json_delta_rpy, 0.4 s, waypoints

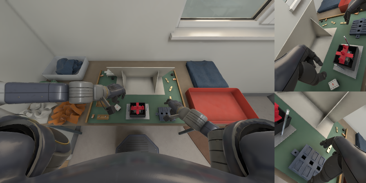R 313 -210 884, 0 0 -100, 100 10 0, 96, tips 16 -12 123, 23 106 124, 6 106 125, -10 40 66, -21 39 59. L 333 95 1013, 1 0 -100, -75 66 -1, 8, tips 15 -30 124, 15 -64 126, 7 -43 74, -10 -40 66, -21 -39 59. Base. Head 0 58. Camera 101 1 1473, 53 0 -85, 0 -100 0

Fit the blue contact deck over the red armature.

{"right": {"position": {"x": 0.4, "y": -0.5, "z": -21.4}, "rotation": {"roll": -0.1, "pitch": 0.0, "yaw": -5.7}, "thumb": {"thumb_x": -0.9, "thumb_y": 0.8, "thumb_z": 0.1}, "index": {"index_x": -0.7, "index_y": -0.3, "index_z": -0.3}, "middle": {"middle_x": -0.1, "middle_y": -0.5, "middle_z": -0.1}, "ring": {"ring_x": -0.1, "ring_y": 0.6, "ring_z": -0.8}, "little": {"little_x": 0.3, "little_y": 0.0, "little_z": 0.0}}, "left": {"position": {"x": -28.1, "y": 52.5, "z": -10.7}, "rotation": {"roll": 0.0, "pitch": 0.8, "yaw": -18.0}, "thumb": {"thumb_x": 0.2, "thumb_y": -0.4, "thumb_z": 0.0}, "index": {"index_x": -0.1, "index_y": 0.2, "index_z": -0.1}, "middle": {"middle_x": -0.1, "middle_y": -0.3, "middle_z": -0.6}, "ring": {"ring_x": -0.1, "ring_y": -0.1, "ring_z": -0.4}, "little": {"little_x": 0.4, "little_y": 0.0, "little_z": -0.1}}, "base": {"forward": -0.1, "left": 0.0, "turn_left": 0.0}}
